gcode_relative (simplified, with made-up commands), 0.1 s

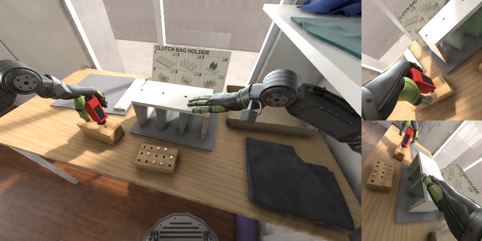R 424 -109 171, 7 9 -99, 63 77 12, 29, tips 55 104 75, 27 143 97, 4 153 102, -18 145 98, -40 120 88. L 481 331 166, -1 -1 -100, -93 37 0, 70, tips 15 -4 124, 21 -89 126, 4 -89 125, -12 -90 121, -27 -92 108. Base. Head 0 47. Camera 101 1 524, 68 0 -73, 0 -100 0

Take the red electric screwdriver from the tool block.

T2 G91 G1 X0.0 Y0.0 Z0.0 A0.0 B0.0 C0.0 S59.5
T2 M100 (little) 0.0 1.0 0.0
